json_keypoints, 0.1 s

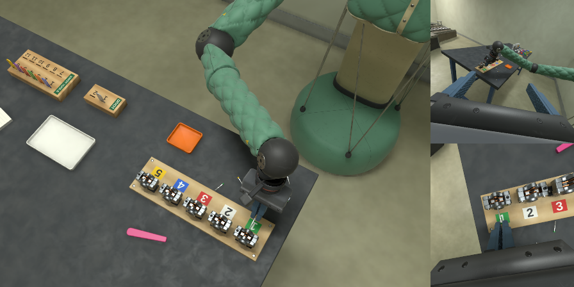R 919 -9 72, 35 2 -94, 6 -100 0, 4. L 584 355 317, 49 -85 -20, -86 -51 5, 110. Camera 1220 114 1056, -37 -29 -88, -56 83 -4
{"right": {"points": [877.5, -10.8, 184.5, 918.5, 3.2, 71.9, 919.8, -20.5, 72.0]}, "left": {"points": [525.8, 456.8, 340.6, 528.3, 321.9, 320.4, 640.3, 387.6, 313.9]}}

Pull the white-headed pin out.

{"right": {"points": [870.2, -14.7, 183.9, 911.4, -2.4, 71.4, 912.5, -22.4, 71.4]}, "left": {"points": [525.6, 456.7, 340.7, 528.2, 321.8, 320.4, 640.2, 387.6, 314.1]}}
